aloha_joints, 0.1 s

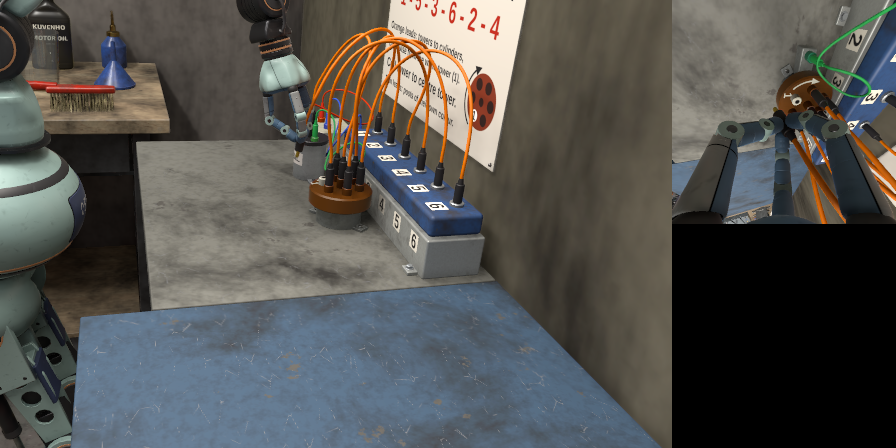R joints -1 22 115 -28 27 50, 509 -42 166, 27 -21 -94, 86 -39 33, 9, tips 0 -9 143, 13 4 145, -14 5 145. Torso joints 322. Base. Camera 192 -1217 552, 30 86 -42, 95 -29 8
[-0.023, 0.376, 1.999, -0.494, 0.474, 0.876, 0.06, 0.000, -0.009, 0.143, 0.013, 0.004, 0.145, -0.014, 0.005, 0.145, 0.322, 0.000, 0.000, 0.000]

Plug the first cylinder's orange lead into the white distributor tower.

[-0.014, 0.425, 2.001, -0.757, 0.358, 1.210, 0.00, 0.000, -0.006, 0.141, -0.003, 0.001, 0.137, 0.002, 0.002, 0.137, 0.322, 0.000, 0.000, 0.000]
